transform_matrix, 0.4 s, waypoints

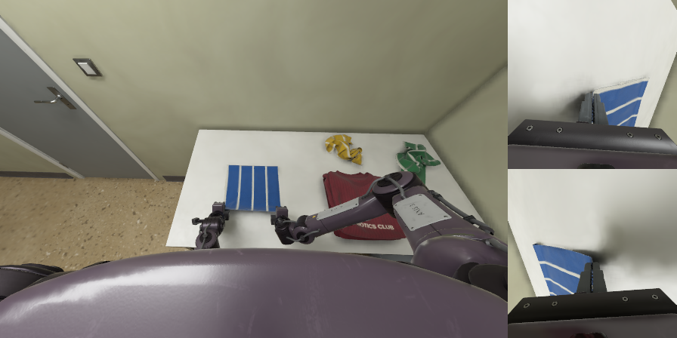R 389 -119 829, 62 0 -79, -79 1 -62, 2. L 408 152 828, 62 -1 -79, 79 -1 62, 2. Base. Head 0 57. Camera 123 0 1636, 54 0 -84, 0 -100 0
right matrix: -0.010 -0.786 0.618 0.389 -1.000 0.011 -0.003 -0.119 -0.005 -0.618 -0.786 0.829; gripper: 0.002
left matrix: 0.011 0.788 0.616 0.408 1.000 -0.009 -0.007 0.152 0.001 0.616 -0.788 0.828; gripper: 0.002
base: 0.000 0.000 0.000
head: 0.001 1.001

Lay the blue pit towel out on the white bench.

right matrix: -0.010 -0.787 0.617 0.388 -1.000 0.012 0.000 -0.119 -0.007 -0.617 -0.787 0.826; gripper: 0.000
left matrix: 0.012 0.787 0.617 0.407 1.000 -0.010 -0.007 0.153 0.001 0.617 -0.787 0.825; gripper: 0.000
